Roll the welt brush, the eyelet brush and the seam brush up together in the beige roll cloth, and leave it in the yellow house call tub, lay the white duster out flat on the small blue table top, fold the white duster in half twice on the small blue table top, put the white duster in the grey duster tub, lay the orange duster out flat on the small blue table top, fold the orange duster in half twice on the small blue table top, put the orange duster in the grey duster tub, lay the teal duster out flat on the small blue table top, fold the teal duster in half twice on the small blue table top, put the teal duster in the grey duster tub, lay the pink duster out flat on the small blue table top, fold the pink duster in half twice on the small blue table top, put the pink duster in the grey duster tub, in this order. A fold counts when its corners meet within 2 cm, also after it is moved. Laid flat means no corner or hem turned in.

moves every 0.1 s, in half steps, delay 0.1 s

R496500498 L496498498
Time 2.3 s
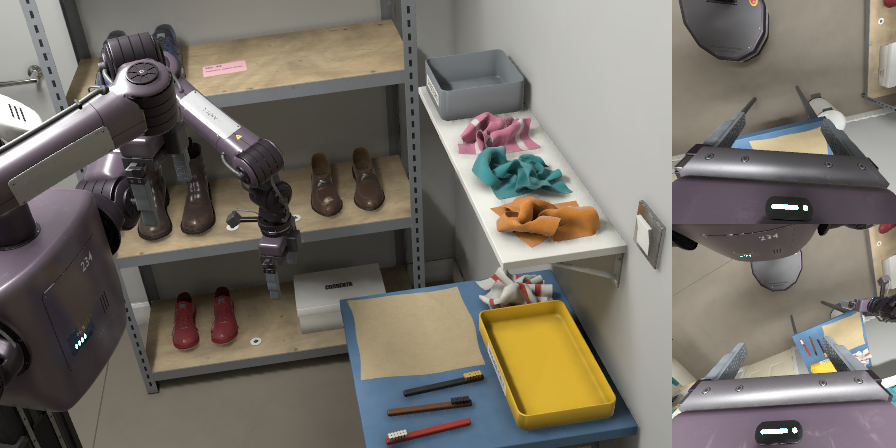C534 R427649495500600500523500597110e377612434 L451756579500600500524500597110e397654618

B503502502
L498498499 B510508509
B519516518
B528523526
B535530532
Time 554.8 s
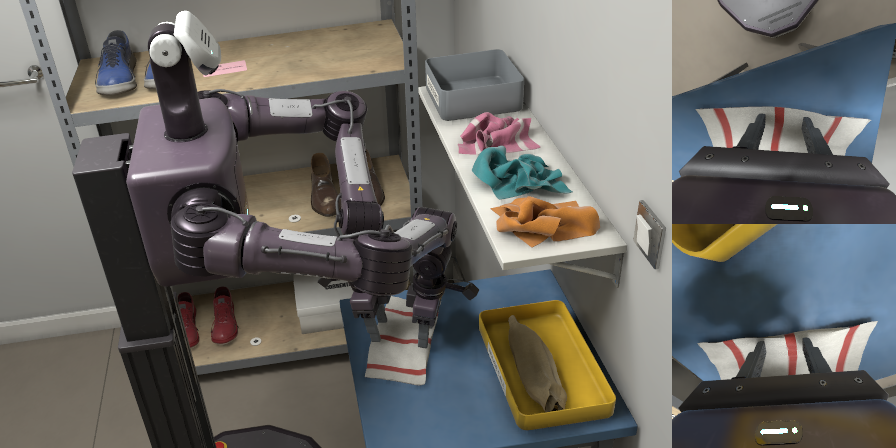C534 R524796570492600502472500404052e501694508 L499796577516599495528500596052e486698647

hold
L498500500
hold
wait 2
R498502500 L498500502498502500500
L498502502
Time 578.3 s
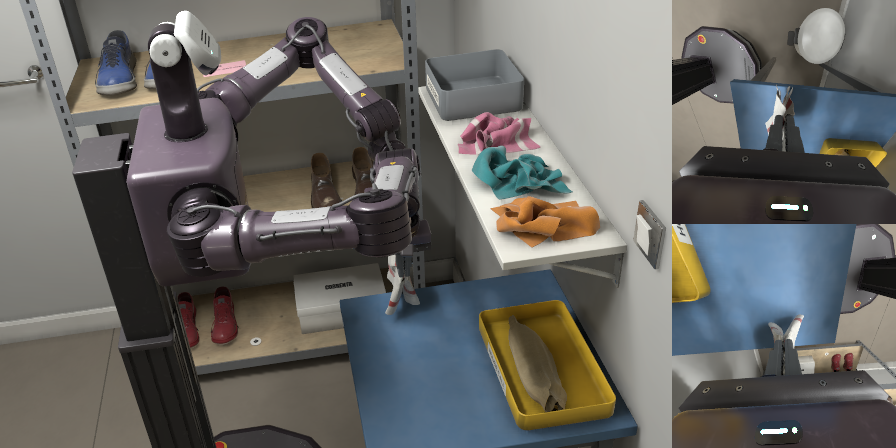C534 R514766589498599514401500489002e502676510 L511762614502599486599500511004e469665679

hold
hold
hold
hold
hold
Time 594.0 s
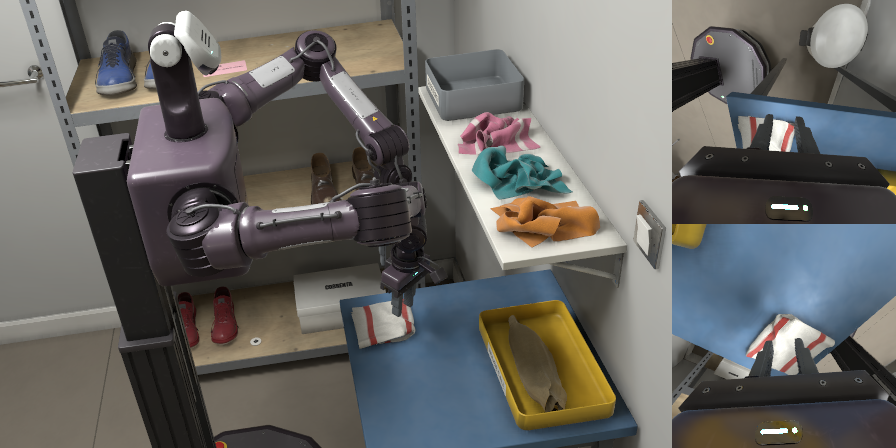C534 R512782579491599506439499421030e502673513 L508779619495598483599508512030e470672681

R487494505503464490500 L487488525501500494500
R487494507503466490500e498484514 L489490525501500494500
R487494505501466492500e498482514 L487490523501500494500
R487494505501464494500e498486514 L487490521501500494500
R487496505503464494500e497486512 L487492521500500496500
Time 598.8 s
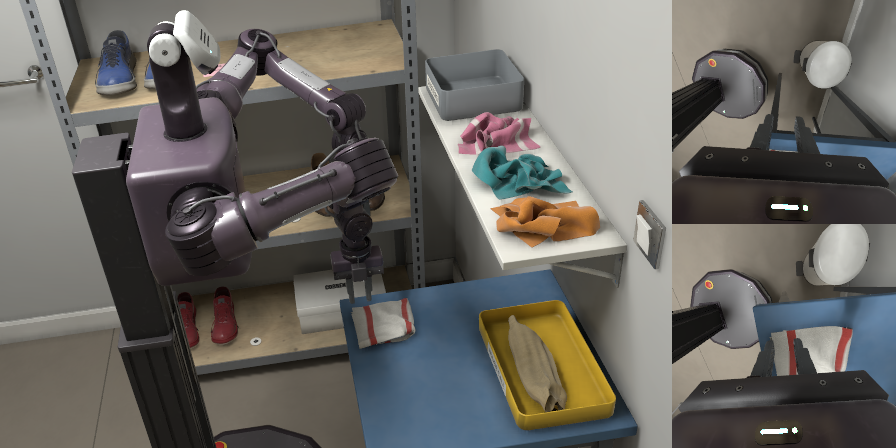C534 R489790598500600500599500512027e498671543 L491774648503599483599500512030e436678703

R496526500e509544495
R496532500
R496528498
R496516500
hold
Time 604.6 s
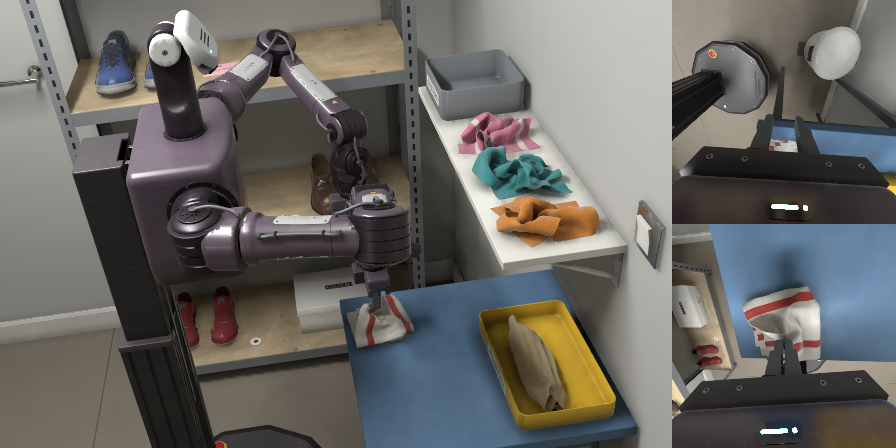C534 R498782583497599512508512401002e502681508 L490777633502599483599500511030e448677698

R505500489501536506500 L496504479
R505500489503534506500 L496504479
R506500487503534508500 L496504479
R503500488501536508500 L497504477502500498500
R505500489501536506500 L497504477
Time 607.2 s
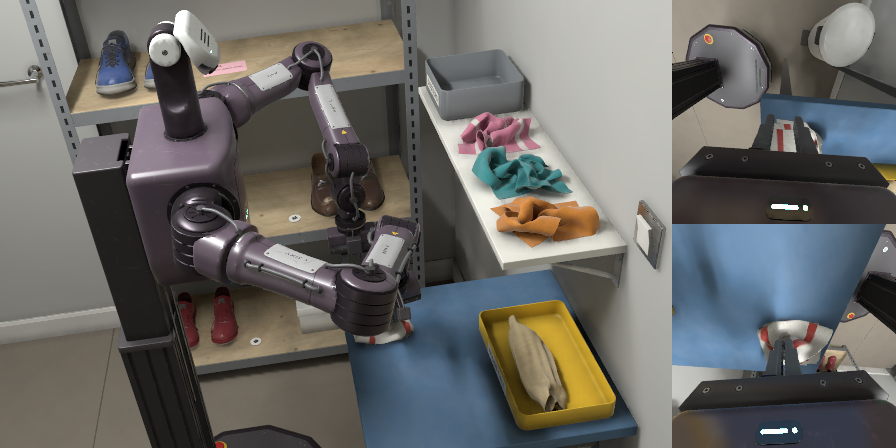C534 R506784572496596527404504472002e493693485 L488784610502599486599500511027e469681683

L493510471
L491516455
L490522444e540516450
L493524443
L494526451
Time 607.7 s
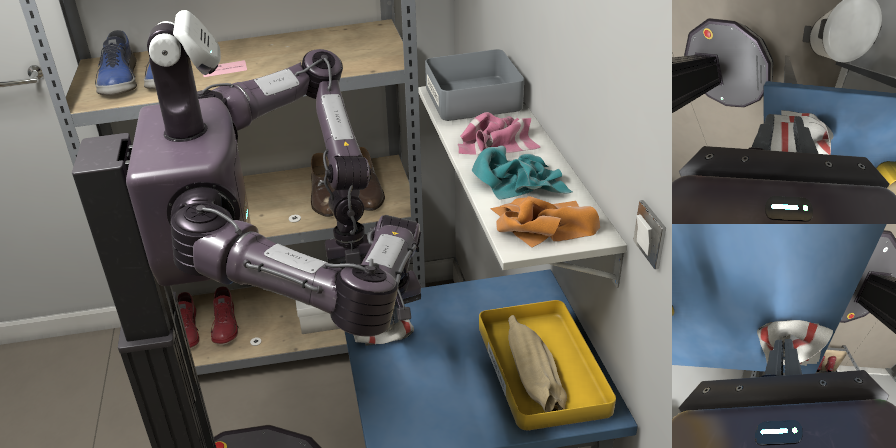C534 R506784572496596527404504472002e493694485 L486788600501599487599500511027e478685672

L496528465
L498528480
L499526490
L499522494
L498512498
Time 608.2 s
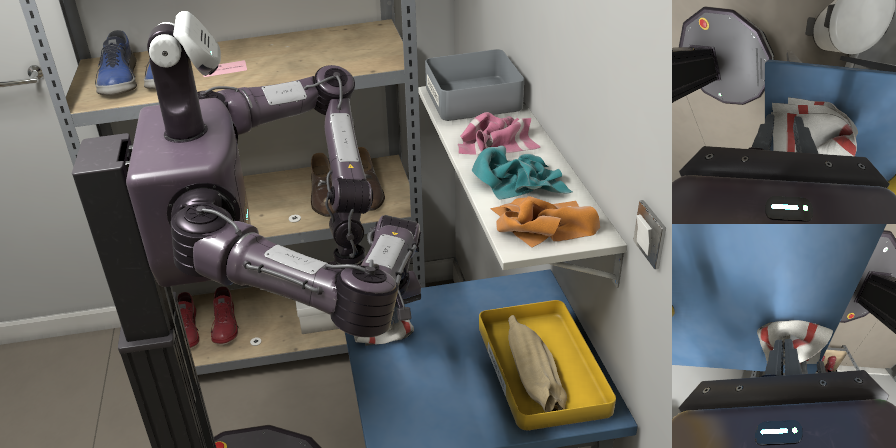C534 R506784572496596527404505472002e493694485 L486796592501599487599500512027e481691665

hold
hold
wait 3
L498500504
hold
hold
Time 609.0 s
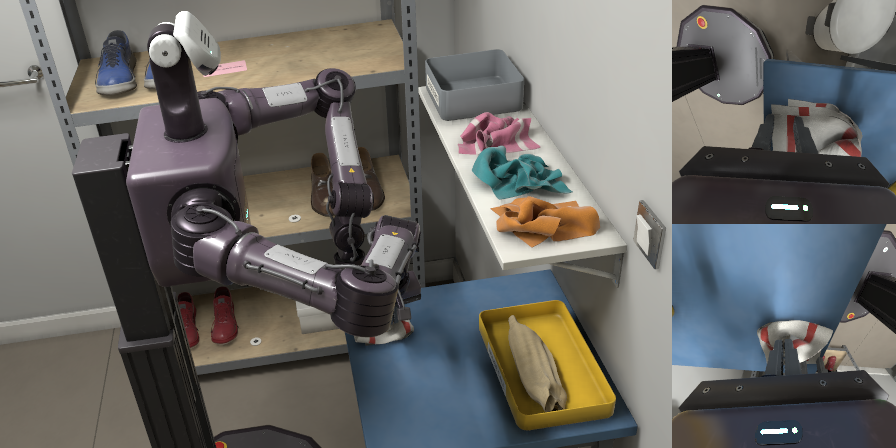C534 R506784572496596527404504472002e493694484 L486797592501599487599500511027e481691666

L498498500
hold
L500500500
L500502498498498500500
hold
L498502500
hold
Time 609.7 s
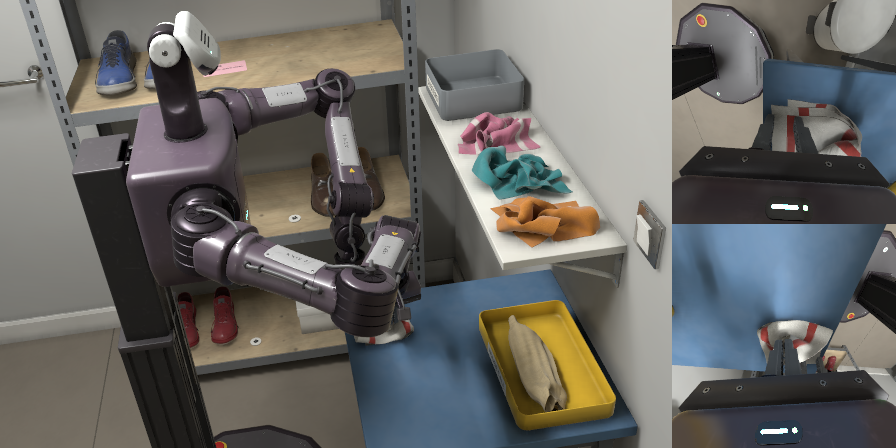C534 R506784572496596527404505472002e493694485 L486797592502599486599500512027e481692666

hold
L498502500500500500492
hold
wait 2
L498502500
hold
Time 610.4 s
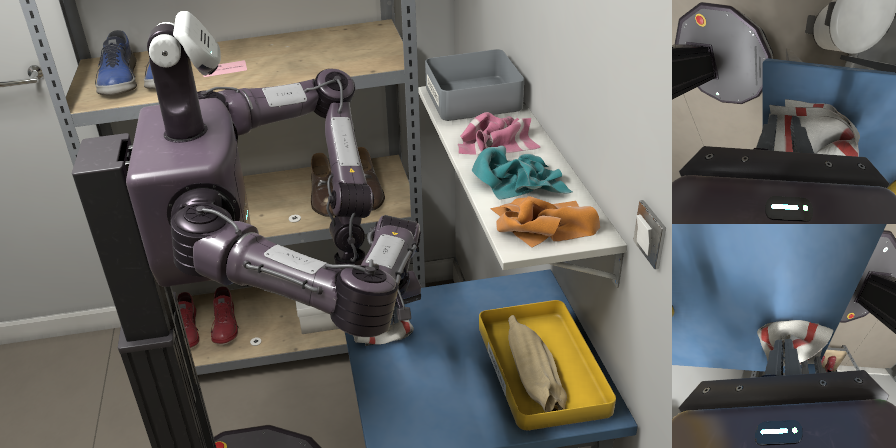C534 R506784572496596527404504472002e493694485 L486797592502599486599500512020e481692666

L496502500500500500495
L492502499
L488502499500500502494
L488502501
L488504501500502500495
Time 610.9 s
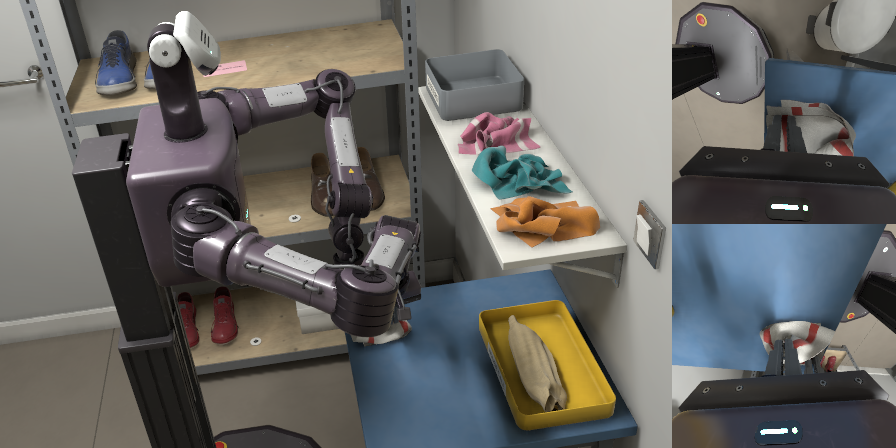C534 R506784572496596527404504472002e493694485 L485797592502599486599500513008e481692666

L488502501
L486502498
L486504498
L488502501
L492502501
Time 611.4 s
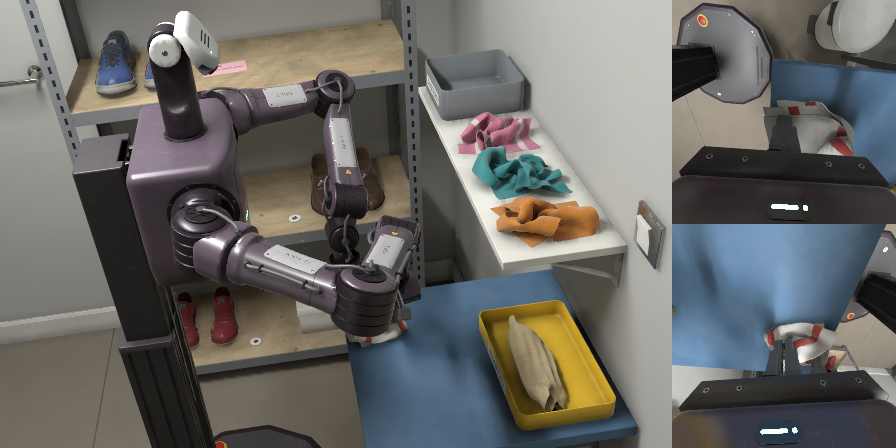C534 R506784572496596527404504472002e493694485 L483797592502599486599500512000e481692666

hold
L496504502
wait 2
L498504502
L502502502
L508502503
L516502504
L518502504
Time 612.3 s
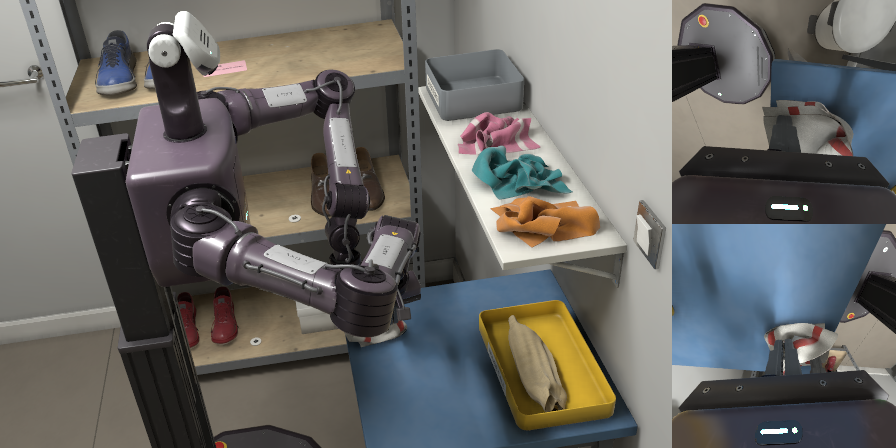C534 R506784572496596527404505472002e493694485 L485797592502599486599500512000e481692666

L518502502
L518502502
L516502504
L514502504
L512502503
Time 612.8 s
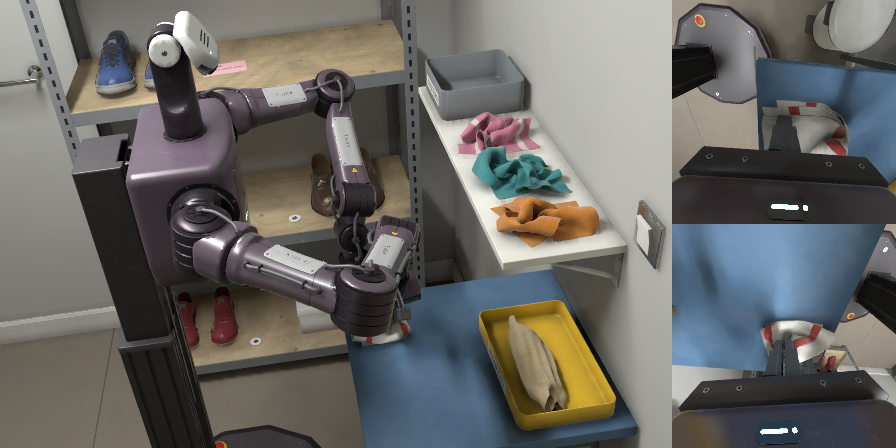C534 R506784572496596527404505472002e493694485 L489797592501599486599500512000e481692666

L508502501
L504502500
hold
hold
L500492500502500496513
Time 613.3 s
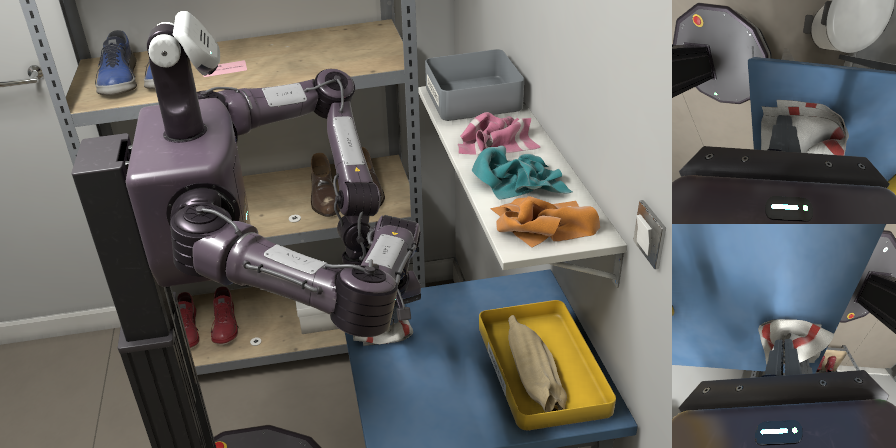C534 R506784572496596527404505472002e493694485 L491797592501599486599500512000e481692666

L500484500505500493522
L498482500507500491500
L494488499507500491528
L486496498507500491500
L482500500507498493500
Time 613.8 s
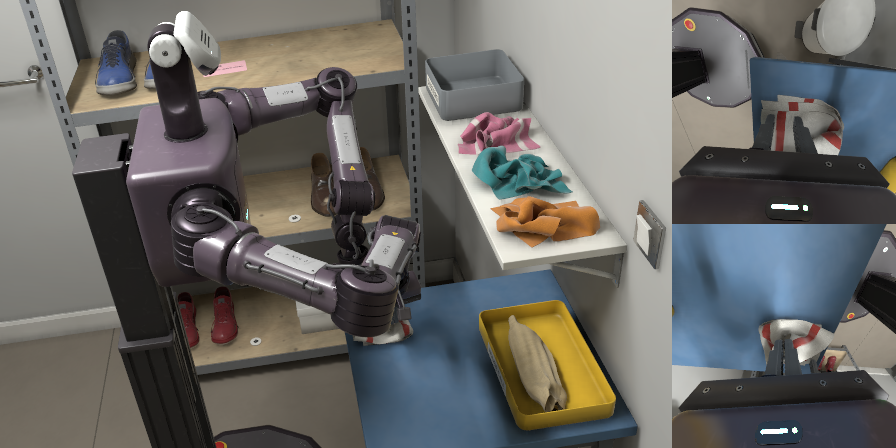C534 R506784572496596527404504472002e493694484 L490794592509599492599492512028e482690663

L486500500505498495500
L494500501502500498500
hold
hold
L498508502502500504503
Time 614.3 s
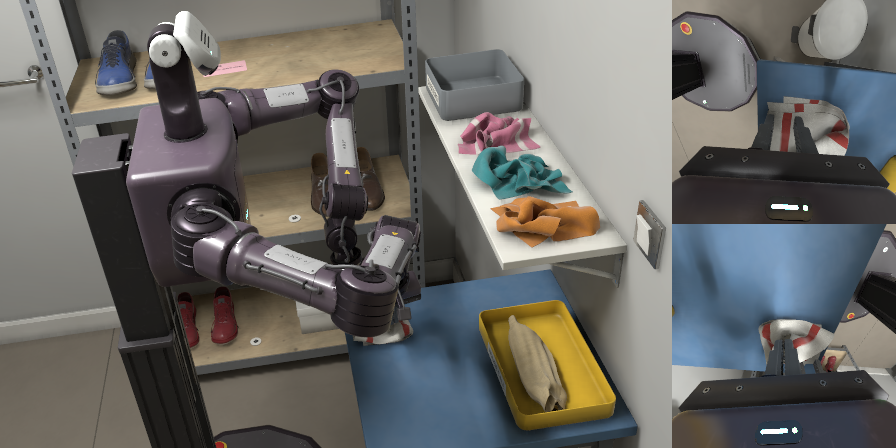C534 R506784572496596527404504472002e493694484 L488795593511599494599490512028e483691661

L498516504501500506500
L498512504502500504500
L500504502
hold
L498498500500500500497
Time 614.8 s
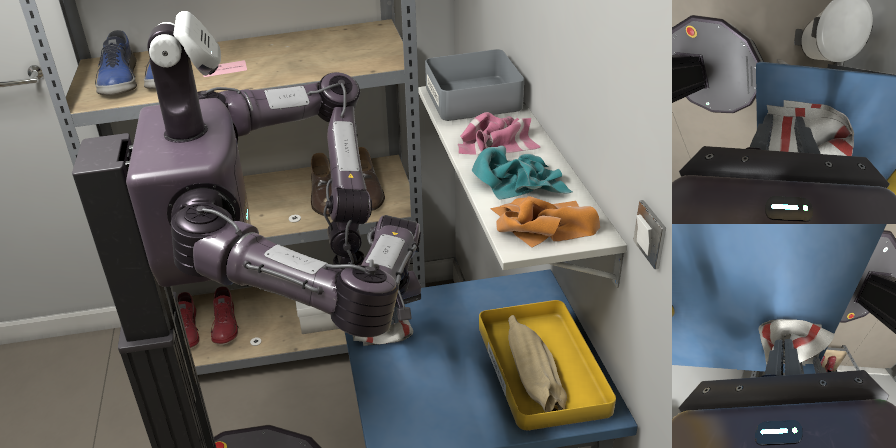C534 R506784572496596527404504472002e493694485 L488797593508600496599493512031e483692660

hold
hold
L498500502500500500509
hold
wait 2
L498500500
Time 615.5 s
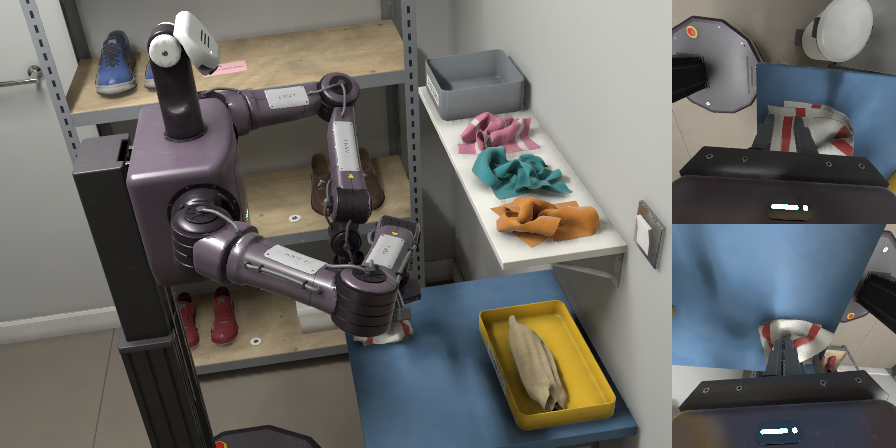C534 R506784572496596527404504472002e493694485 L488797593508600496599493512030e483692660

L500502500
L500502500500502500500
L498502500
hold
L498504500500500500492
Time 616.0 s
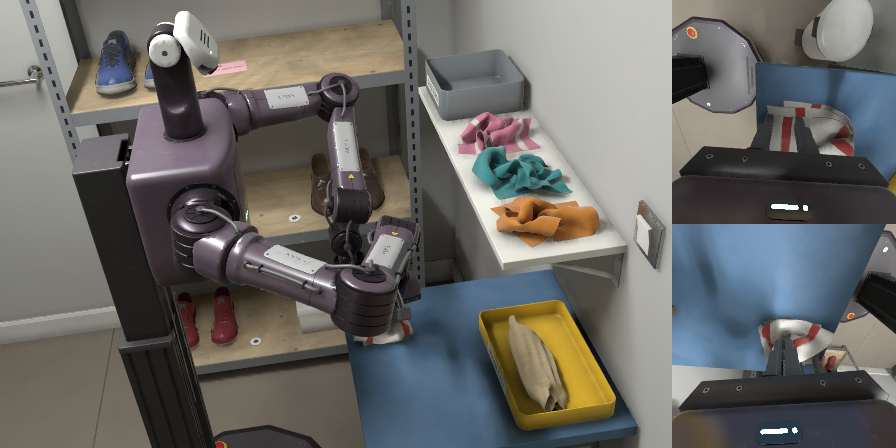C534 R506784572496596527404505472002e493694485 L488798593507600496599493511030e483692660

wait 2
L498502500500500500504
L500502502
hold
L500504502498498498494
L498504502
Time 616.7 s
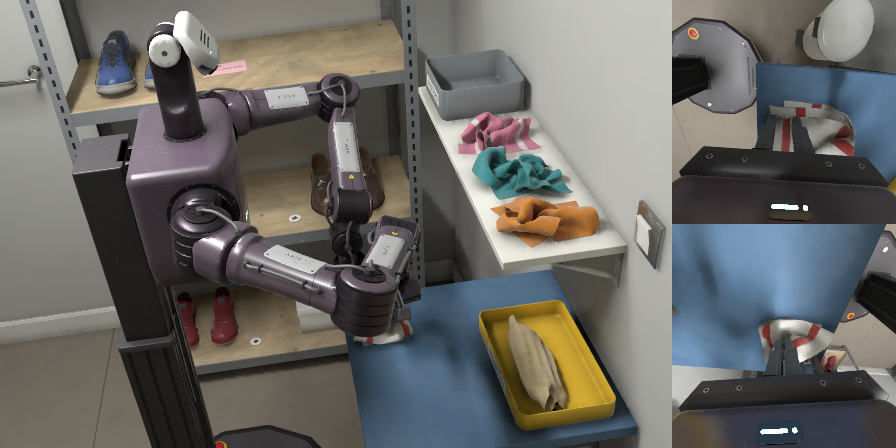C534 R506784572496596527404504472002e493694485 L488798593507600496599494511023e483692660

L494504501500500500490
L492504499500500500493
L490504499500500498493
L490504501500500498495
L490504501500500500500
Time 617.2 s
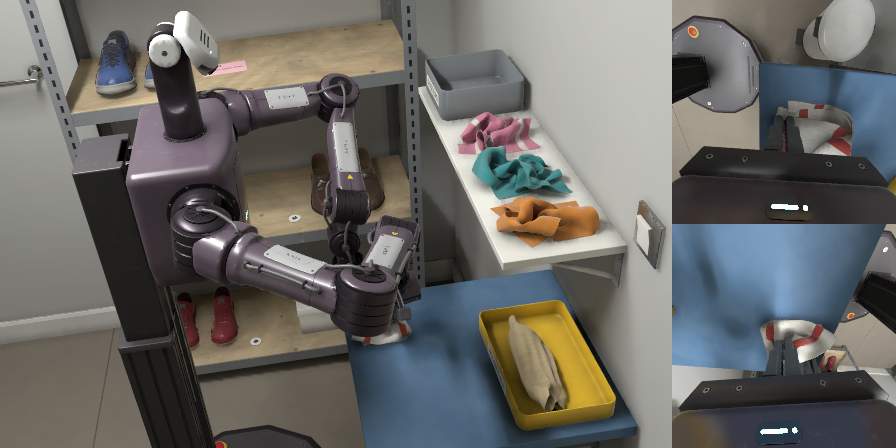C534 R506784572496596527404504472002e493694485 L487798593508600496599493512003e483693660

L488504501
L488504501
hold
hold
hold
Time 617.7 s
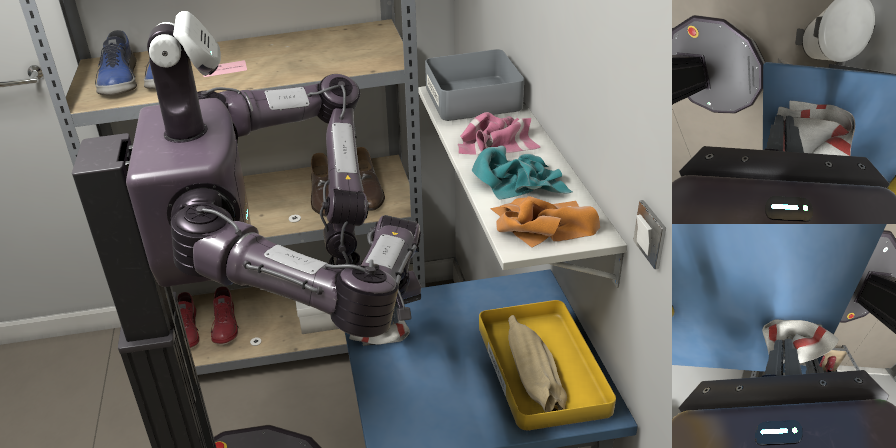C534 R506784572496596527404504472002e493694485 L486798593508600495599493512003e483693660

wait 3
R495490491498504502500 L498486502500500504500
R494478481496508502500 L500464504499500506500
R491468473494512501500 L503444506499500506500
R488464466492512503500e494476485 L503436508501500506500
R486462462490512503500e494470485 L505434513501500506500
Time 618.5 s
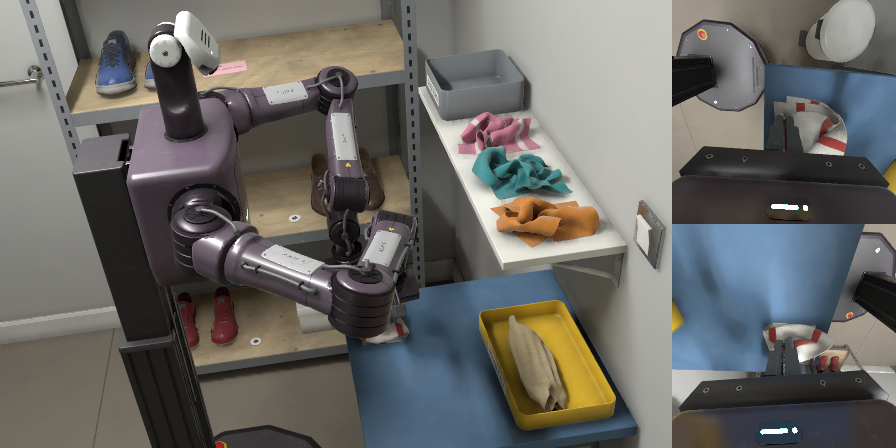C534 R505778566497597523402502479002e492690481 L487787594503600495599497512003e482687663

R485460458490510503500 L504436519499500508500
R481458455487508505500 L501436522499500508500
R479456455485508504500e493464487 L499436522501500506500e485456522
R478452461487506505500e493446493 L498434520501500506500e487440509
R476450467489504507500e492436497 L496434516501500508500e485436506
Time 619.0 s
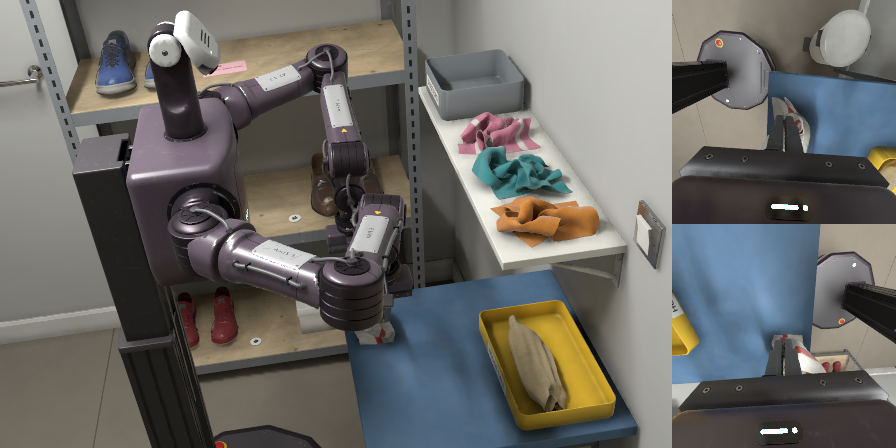C534 R500766555495599513401497487002e489680476 L488769599497600495599504512003e478674670

R475444473489502507500e492430503 L493430511501500508500e484434502
R474436479491502507500e487428505 L489426507501500510500e482438500
R472426483491500509500e481420508 L485420504501500510500e478434497
R468422482491498511500e475414509 L481418504501500510500e472434497
R468420484491498511500e466412512 L477416503501500510500e470440498
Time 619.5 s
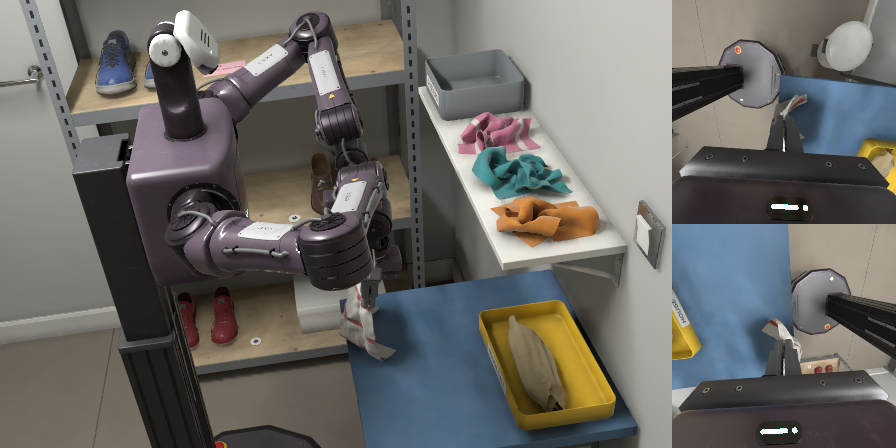C534 R493748548487599504401488488002e483658476 L485748601488599496599512512003e472655670

R469420486493500509500e463422510 L475420503503500512500e468442496
R473426489493500509500e463436508 L478428501501500510500e469446492
R479438489495498509500e471452509 L482440500501502508500e469450492
R485456492495498507500e479468508 L486456500501502506500e479464491
R488470497e485478506 L490472501502500504500e488482497
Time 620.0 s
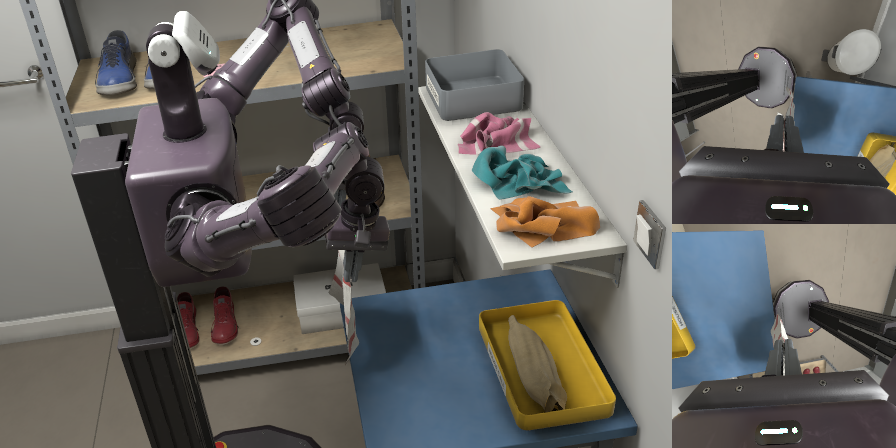C534 R487730545480598498403480488002e474642478 L480730601480598498597520511003e463641669

R494486499e493488505 L494486501
hold
hold
hold
hold
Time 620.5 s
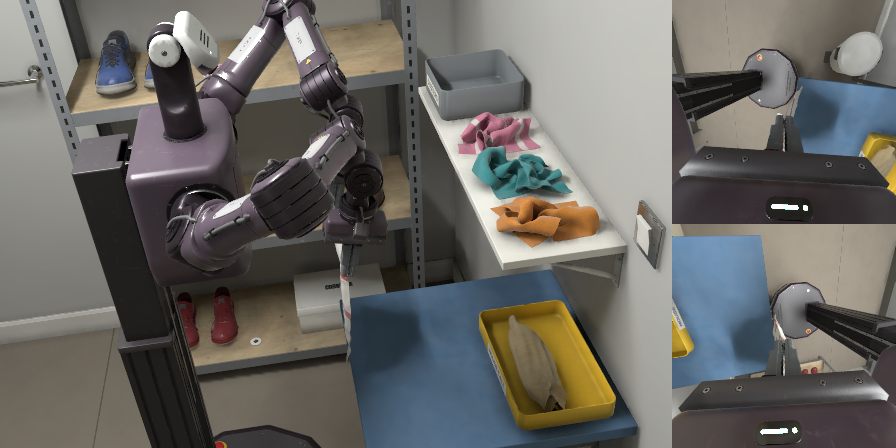C534 R486728545479598498403479488002e473641478 L479728601479598498597521511003e462640669

R496498500
hold
hold
hold
hold
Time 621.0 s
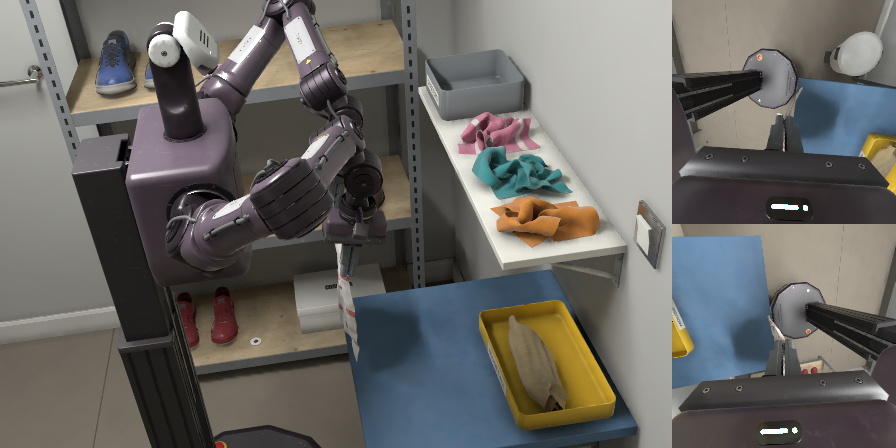C534 R486728545479598498403479488002e472641478 L479728601479598498597521511003e462640669

hold
hold
hold
hold
hold
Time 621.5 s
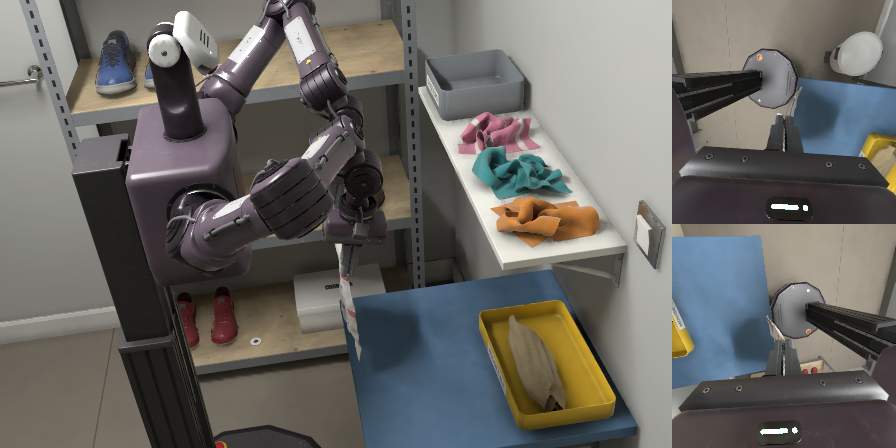C534 R486728545479598498403479488002e472641478 L479728601479598498597521511003e462640669

hold
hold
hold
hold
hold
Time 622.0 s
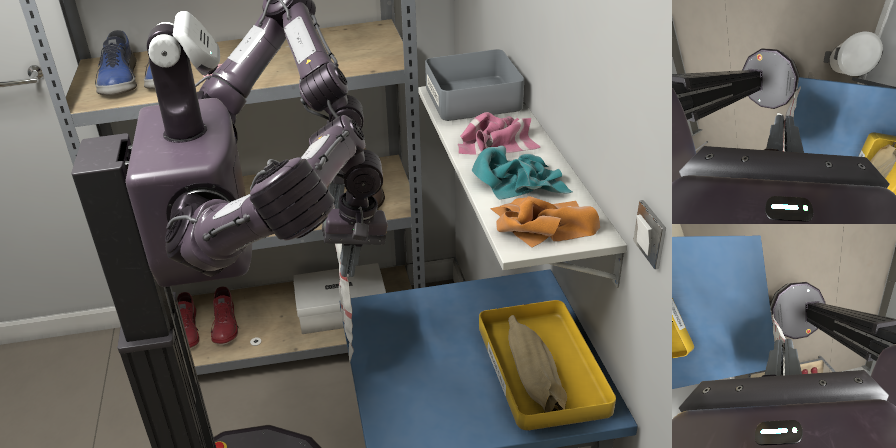C534 R486728545479598498403479488002e472641478 L479728601479598498597521511003e462640669

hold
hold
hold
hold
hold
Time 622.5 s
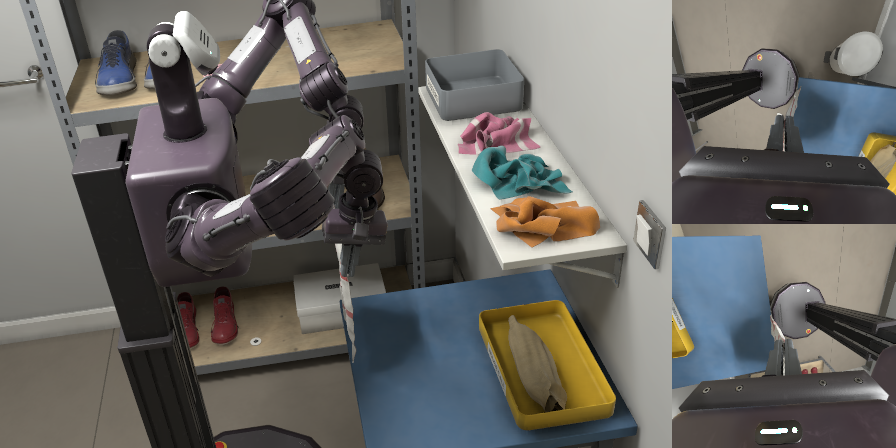C534 R486728545479598498403479488002e472641478 L479728601479598498597521511003e462640669

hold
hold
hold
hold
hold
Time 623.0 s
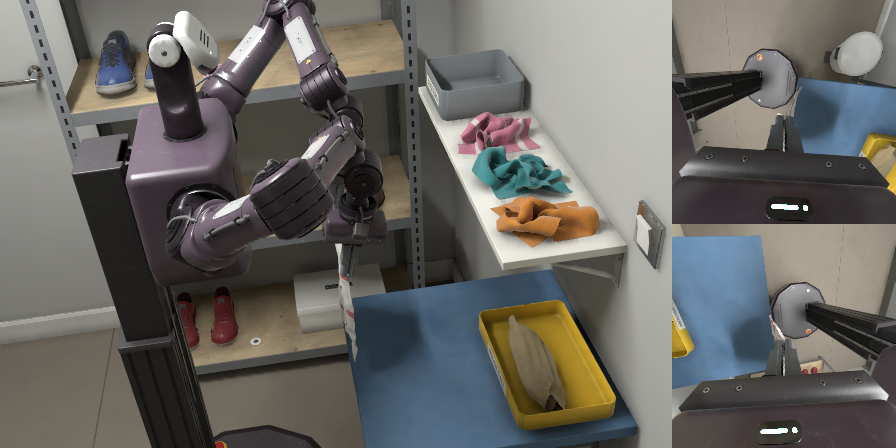C534 R486728545479598498403479488002e472641478 L479728601479598498597521511003e462640669

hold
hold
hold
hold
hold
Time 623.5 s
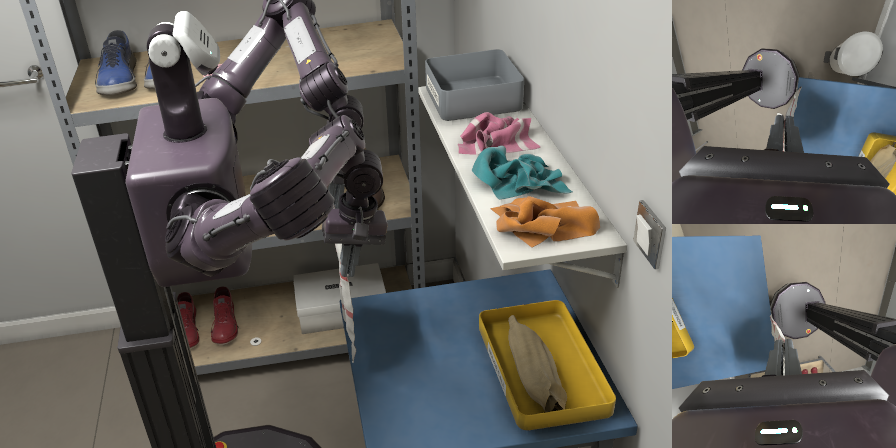C534 R486728545479598498403479488002e472641478 L479728601479598498597521511003e462640669

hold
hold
R480512498499500506500 L480510500499500508500
R462526496498500514500 L462524498496500514500
R460538495498500516500 L462538498496500514500
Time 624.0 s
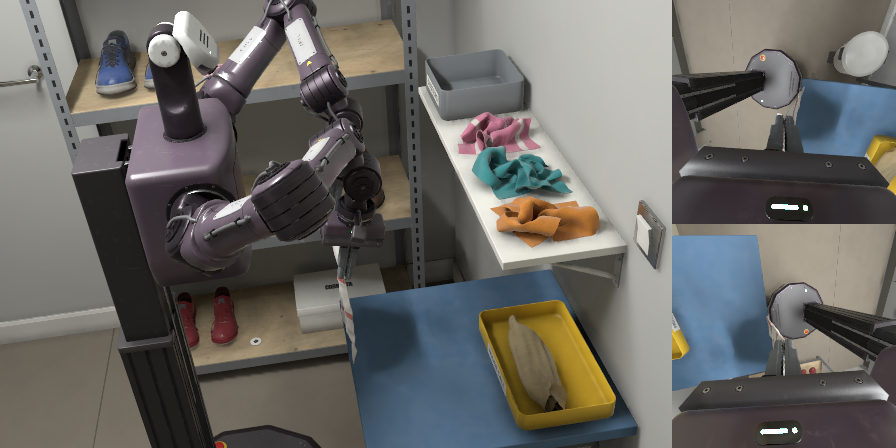C534 R482731544474597497404474488002e474642478 L475731601474597497596526511003e464643670

R468548496498500514500 L470546498498500514500
R480558498499500512500 L480556498499500512500
R490566499499500510500e536524522 L490566499499500510500e529534489
R494572499499500508500e535526524 L494574499499500508500e532534486
R496574502500500504500 L496576502499500506500e532540486
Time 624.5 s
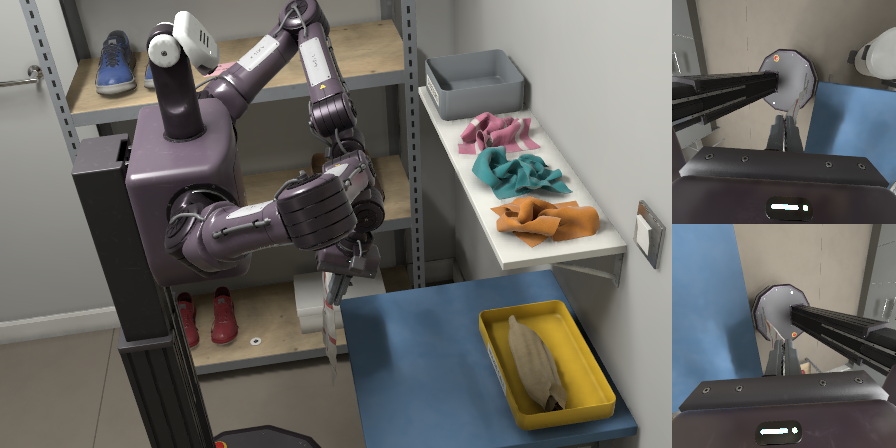C534 R478748543464593496408463489002e482649481 L471748600464593496592537511003e471652668

R498574502500500502500 L496574502e530542487
R500574500e535558510 L498574500e526540485
R502574500500500498500e531562508 L502574500e526540483
R504572500500502496500e527560509 L506574501500500496500e524540485
R510570501501500494500e523558509 L510570501501500494500e522538484
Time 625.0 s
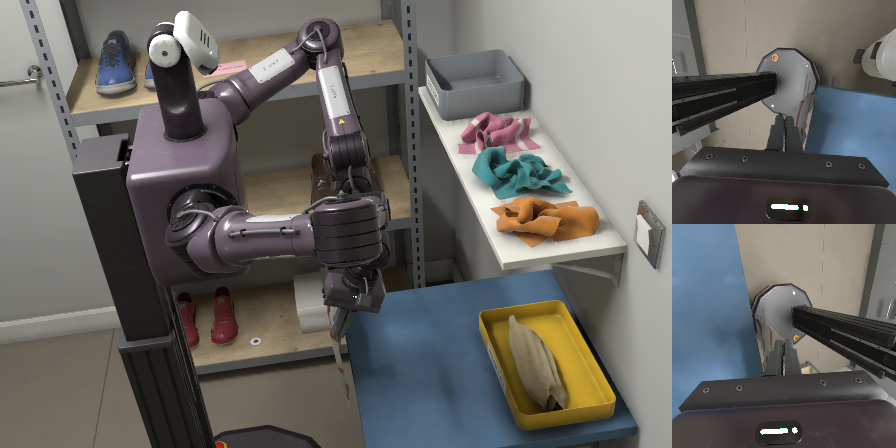C534 R478769544463593496408463489002e491664485 L472769601463593496592537510003e479663664

R512568501501500494500e519554510 L512568501501500494500e520538484
R520564504501500490500e515554508 L520564502501500490500e516534484
R530560506502500484500e510548503 L530560504502500484500e514528486
R542554505502500480500 L541554507503500478500e510522485
R552546506503500476500 L552546506501500476500e508520487
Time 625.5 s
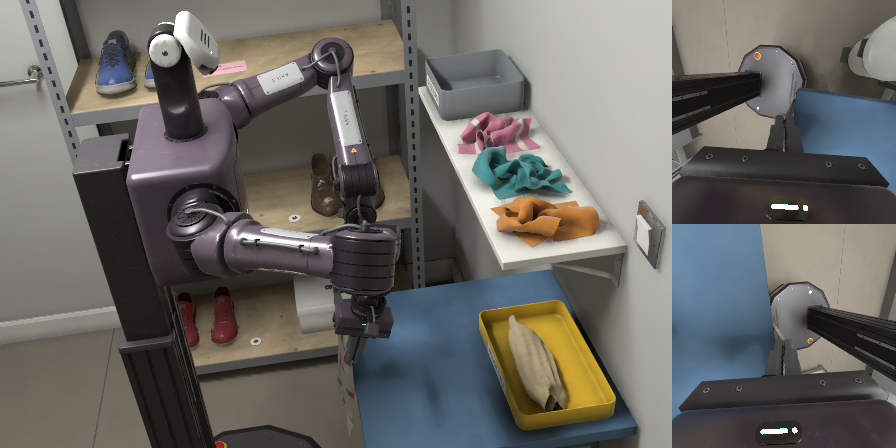C534 R486787544474597497404474489002e495677487 L479787601474597497596526511003e483672659

R556532507503500476500 L554532506501500478500e505512491
R555518509503500478500e502518500 L553520508502500480500
R555510509502500482500e500522498 L555512509502498480500e502518502
R556508507502502484500 L556508507502498482500e501522506
R558508507502500484500 L557506509502500484500e502514498
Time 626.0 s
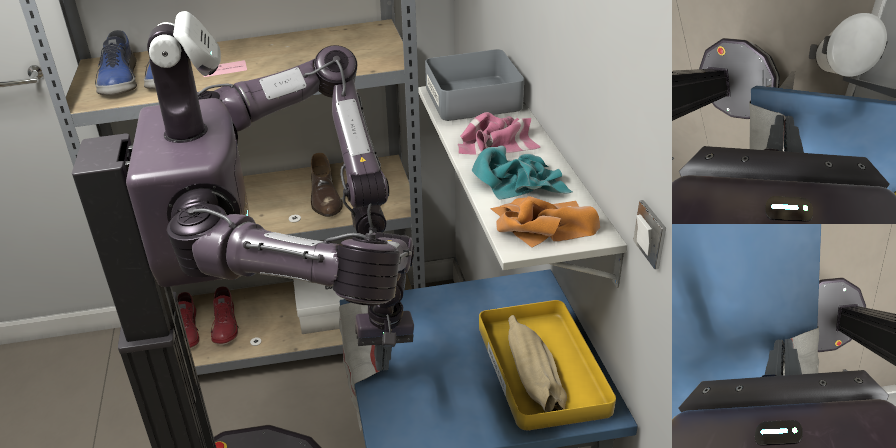C534 R502793546492600499401492489002e495681487 L495793603493600499599508512003e484676659

R557506509502500484500 L560504507502500484500e502510496
R558504507502500486500 L558504507502500486500e500520504
R560502507502500486500 L558504507501500488500e499524506
R559502509502500486500 L558504507501500488500e502528502
R559502509502500486500 L560502507502500486500e502520498
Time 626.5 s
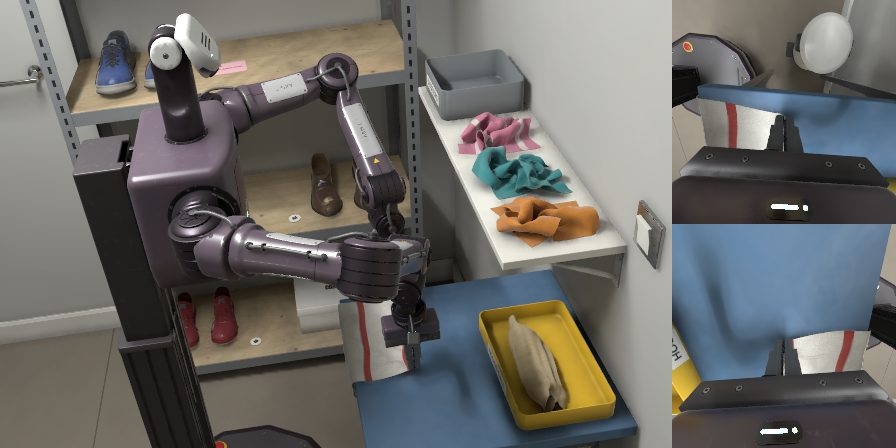C534 R519794548506600501401506488002e497681490 L512794605505600501599495512003e484681659

R556504507501500488500 L557506509501500488500e503514494
R554502506501500490500 L553504508501500490500e505512489
R552498506501500492500 L550500504499500490500e506504487
R546504505501500492500 L544502505501500492500
R542504505501500494500 L541504507501500494500
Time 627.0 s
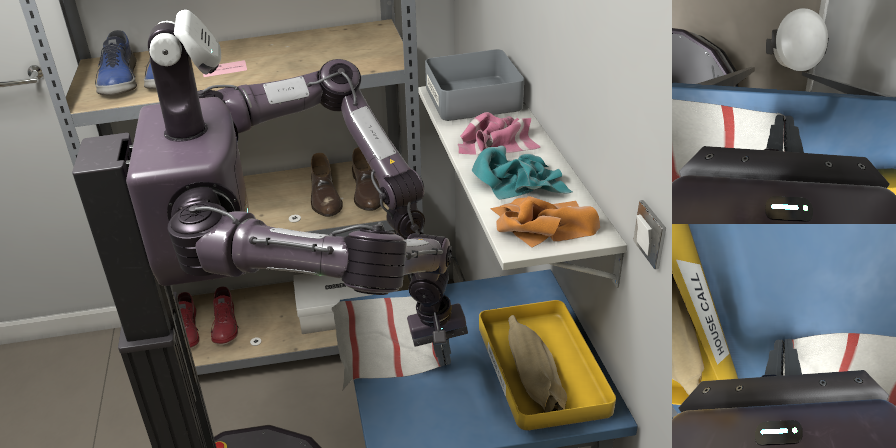C534 R534796550514599502402514488002e498683494 L527796607514599502598486512003e485683657

R539502507501500494500 L542502505501500494500
R530502506 L532502504500500496500
R520500502 L520502504
R510500501500500498500e500514502 L508500503500500498500
hold
